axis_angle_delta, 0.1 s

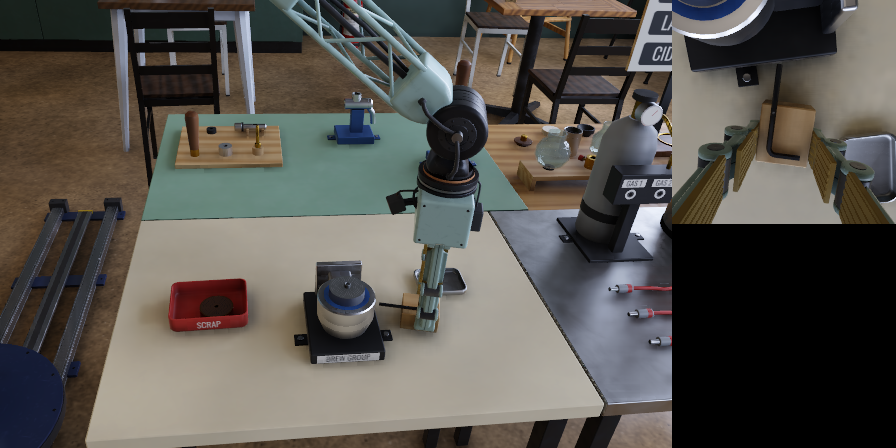R 1012 -289 796, 0 0 -100, 26 97 0, 55. Base. Camera 726 -1061 1484, 13 82 -55, 99 -12 5

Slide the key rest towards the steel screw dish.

position: 1.0 -0.3 0.0; rotation: 0.00 0.00 1.00 5.0; gripper: 5.1
